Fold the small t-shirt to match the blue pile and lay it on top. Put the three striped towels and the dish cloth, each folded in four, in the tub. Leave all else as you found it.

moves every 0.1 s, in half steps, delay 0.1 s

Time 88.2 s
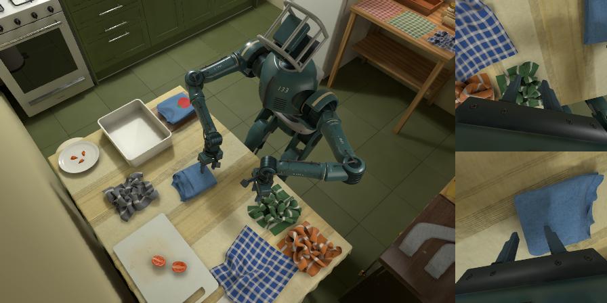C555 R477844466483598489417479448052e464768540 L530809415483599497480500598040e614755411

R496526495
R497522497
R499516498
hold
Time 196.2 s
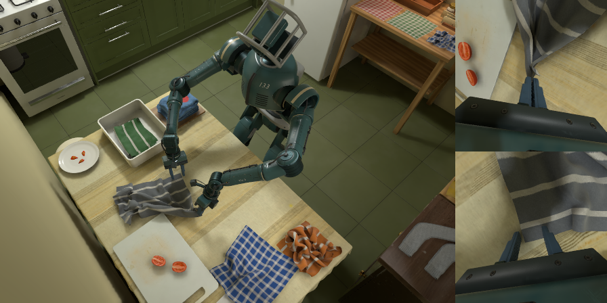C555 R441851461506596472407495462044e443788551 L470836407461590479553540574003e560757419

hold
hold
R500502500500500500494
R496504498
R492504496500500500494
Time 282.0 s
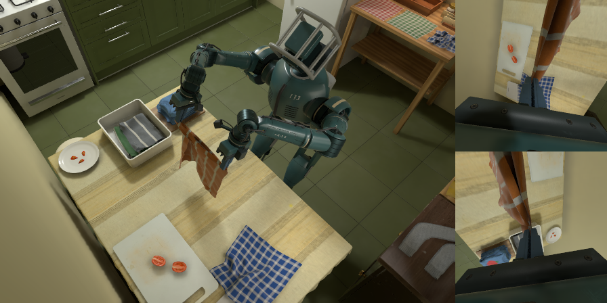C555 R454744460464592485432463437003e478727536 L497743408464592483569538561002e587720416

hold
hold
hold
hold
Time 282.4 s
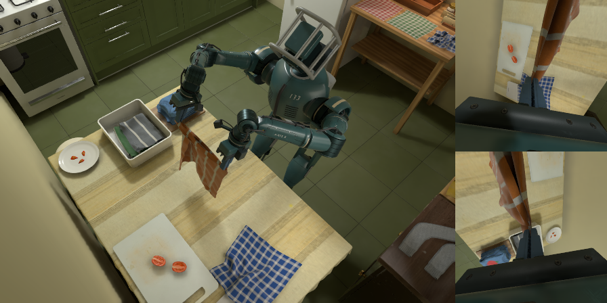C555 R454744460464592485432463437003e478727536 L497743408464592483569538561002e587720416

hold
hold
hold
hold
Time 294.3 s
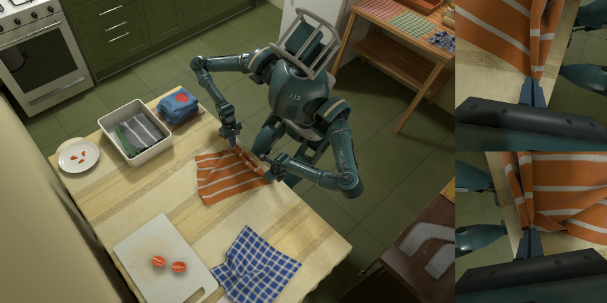C555 R510844505516597480423500436003e468780582 L552844452486598516578501563002e612760399

R499500498
hold
hold
hold
R498500501500500500517
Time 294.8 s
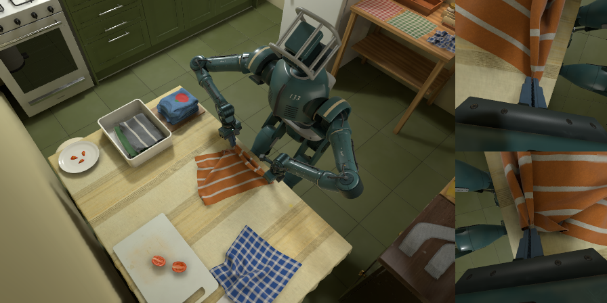C555 R509845505516597480423500436003e468780582 L551844452486598516578501563002e612760399

R497500503
R497500505
R495500507
R495500507
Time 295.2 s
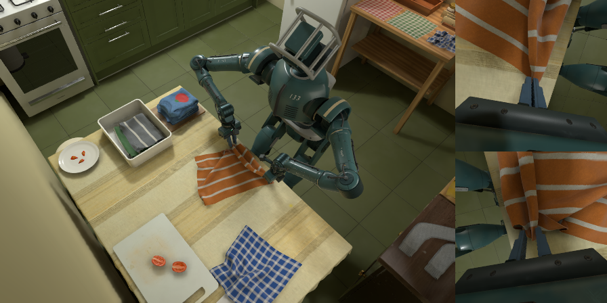C555 R509844505516597480423500436020e468780583 L551844452486598516578501563002e612760399

R497500505
R497500503
hold
hold
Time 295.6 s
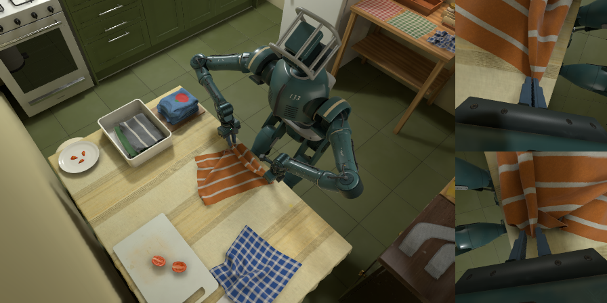C555 R508845506516597480423500436020e468780584 L552844452486598516578501563002e612760399

hold
R500504497
R503508495
R503508495
R502506496
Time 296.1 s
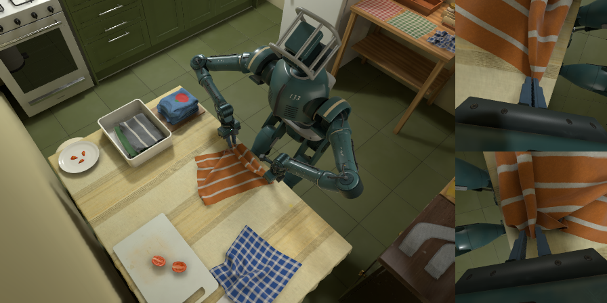C555 R508846506516597480423500436020e468780584 L551844452486598516578501563002e612760399

hold
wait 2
R500500500500500500494
R499500498
R497500497
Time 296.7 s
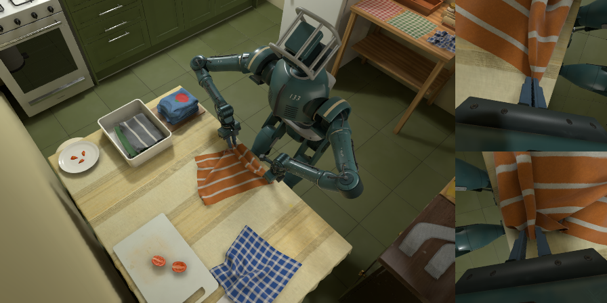C555 R508846505516597480423500436020e468781583 L552844452486598516578501563002e612760399

R497500497500500500495
hold
R500500500500500500497
hold
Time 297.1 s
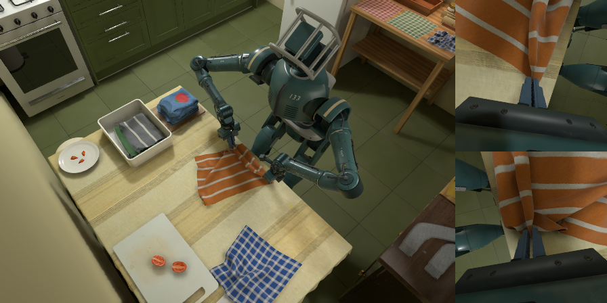C555 R508846505516597480423500436007e468781583 L551844452486598516578501563002e612760399

hold
hold
R500500500500500500497
hold
R500486500 L499486498
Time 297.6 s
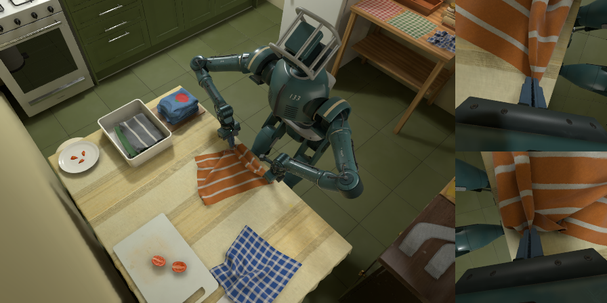C555 R508846505516597480423500436002e468781583 L552844452486598516578501563002e612760399

R499462498497500500504 L497466497
R495436497 L493442495498500501500
R491418495496500501500 L489424493497500503500e515458503
R489410493494500502500 L484414490495500504500e512454505
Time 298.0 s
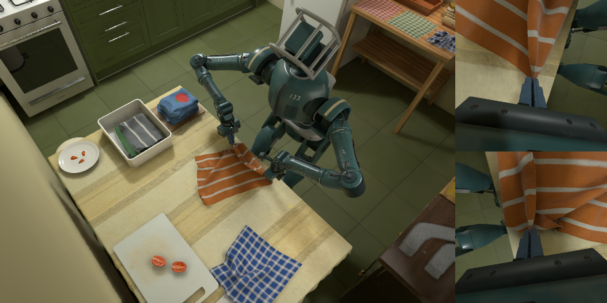C555 R508839504516596479423499436002e467778584 L551837452485598515578502563002e614757399

R487408490494502502500 L481412487495498504500e515458506
R483408486494502502500 L480412485497498505500e521462506
R479410484494502505500 L477412482495498507500e516464507
R473412481494504508500 L472410479494498508500e512464508
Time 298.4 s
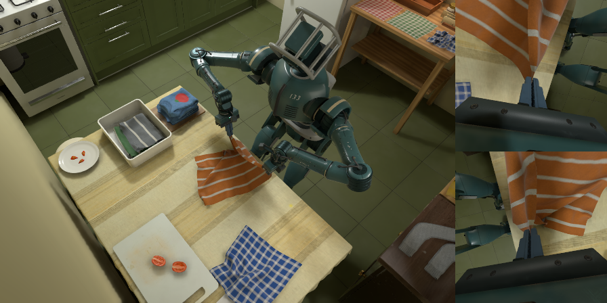C555 R505819502514596474422494437002e466769585 L548818449482598512577507564002e617748400

R470414476494504508500 L470414476494498508500e508466509
R467414473494502508500 L467414473494498508500e505466509
R466416471494502508500 L466414471494498508500
R463418468492504509500 L463416471494498508500
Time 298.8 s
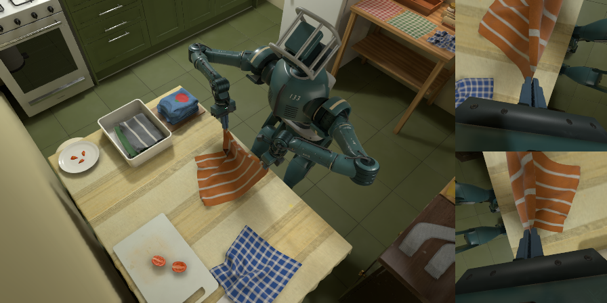C555 R499800498508595470421487439002e465761582 L542799444476597507575514564002e619740402

R461418465492504509500e498464476 L460418468492498509500
R458420465492504509500e501458476 L458420465492496509500
R456422463491504510500e501464476 L455422465491496510500
R454424463491504510500 L454424463489496512500
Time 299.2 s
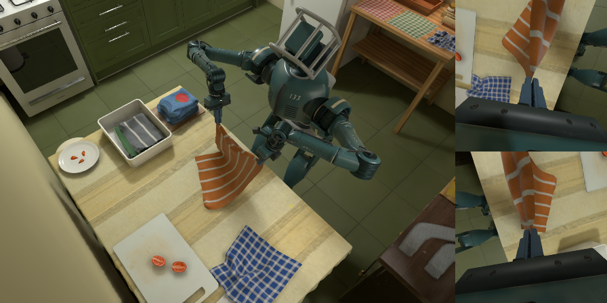C555 R490782491501594465421479442002e465753578 L533781438470595502573522565002e617734404

R451426460492504512500 L451426460489498512500
R449430457492504512500 L449430457492498512500
R447432455489504512500 L446432457492496512500e475474513
R443434454489504512500 L443434454490496513500e472472516
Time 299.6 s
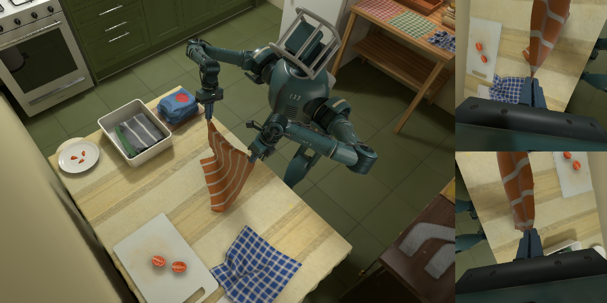C555 R481768484494591460421471446002e465747571 L525767431463593495570531564002e613729406

R442438452489506512500 L442436452489496512500e467476514
R439442449489506512500 L439442449489496512500e463482512
R437448446489504512500 L435448447489498512500e461484512
R433450444490504513500 L433452444490498513500e459486513
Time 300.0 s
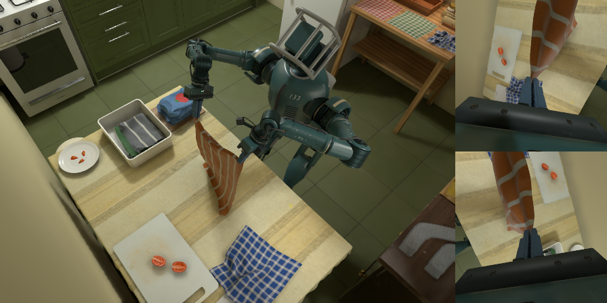C555 R469754474485587454422461451002e466741563 L513753421456589488565541564002e606724409

R431456443490504513500 L431454443490496513500
R438464447491504510500 L438464447489496512500
R445470452491504510500 L444470455491498510500
R455478462492504509500 L455478465494498508500
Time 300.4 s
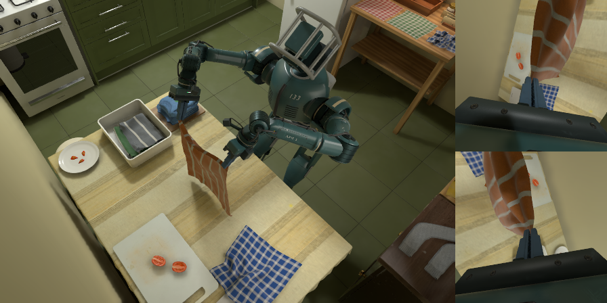C555 R454743461476582448425450456002e468737553 L497742408448583480559552562002e596722412

R467484470495502507500 L466484471495498507500
R480492483497502503500 L480492483
R492496494 L492496494
R500500500498500501500 L500498500498500501500
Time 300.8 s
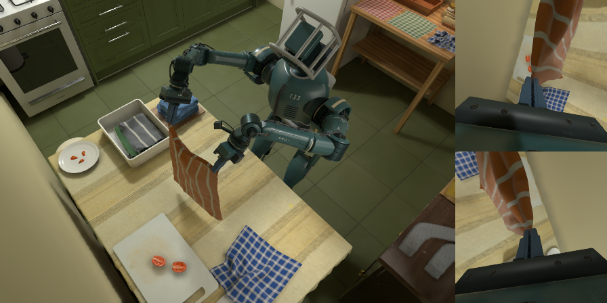C555 R446740454471579446426445460002e470736548 L489738402445580477557556560002e590722414

hold
hold
R500500500
L500500500
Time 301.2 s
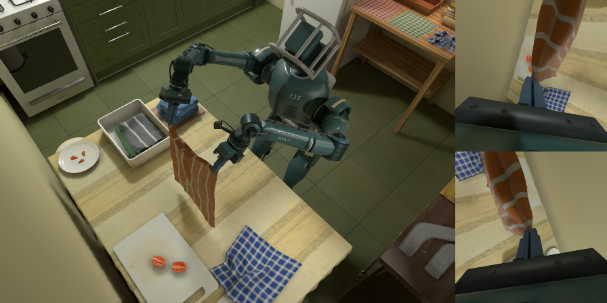C555 R446740454471578445427445460002e470736548 L489738402444580477556557560002e590722414

hold
hold
hold
hold
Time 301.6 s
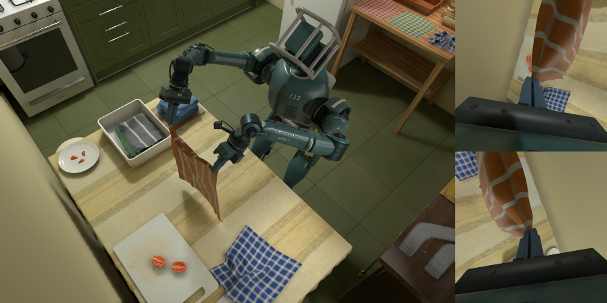C555 R446740454471578445427445460002e470736548 L489738402444580477556557560002e590722414

hold
hold
hold
hold
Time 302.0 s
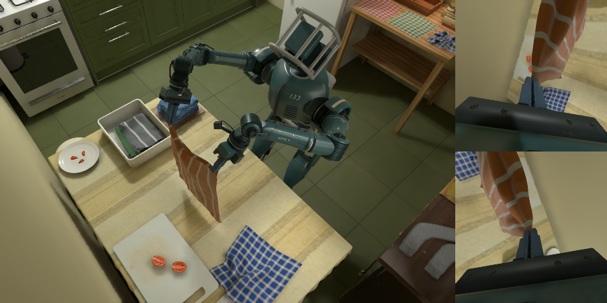C555 R446740454471578445427445460002e470736548 L489738402444580477556557560002e590722414

hold
hold
hold
hold
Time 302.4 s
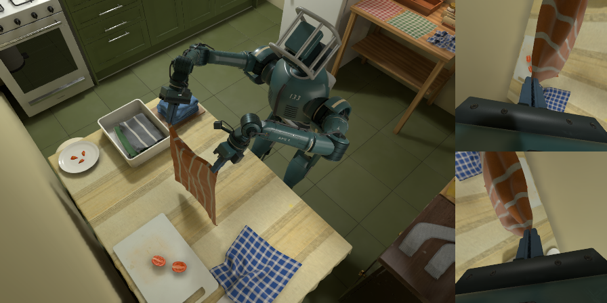C555 R446740454471578445427445460002e470736548 L489738402444580477556557560002e590722414

hold
hold
hold
hold
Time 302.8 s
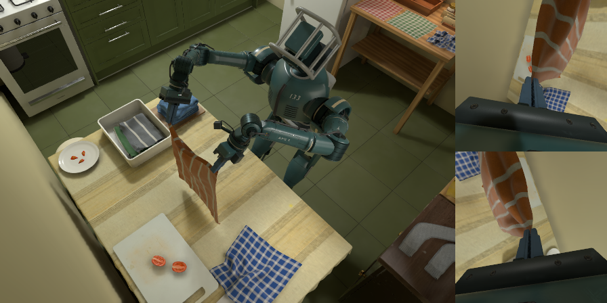C555 R446740454471578445427445460002e470736548 L489738402444580477556557560002e590722414

hold
hold
hold
hold
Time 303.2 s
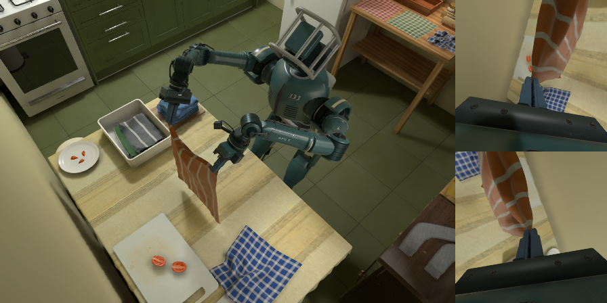C555 R446740454471578445427445460002e470736548 L489738402444580477556557560002e590722414

hold
hold
hold
hold
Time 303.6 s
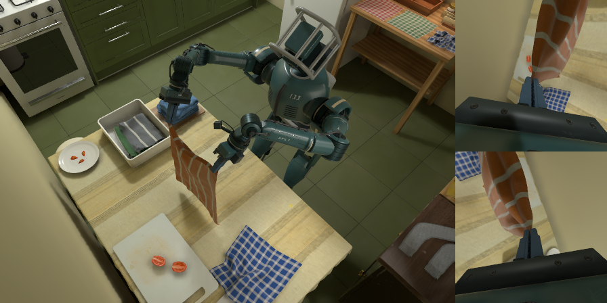C555 R446740454471578445427445460002e470736548 L489738402444580477556557560002e590722414

hold
hold
hold
hold
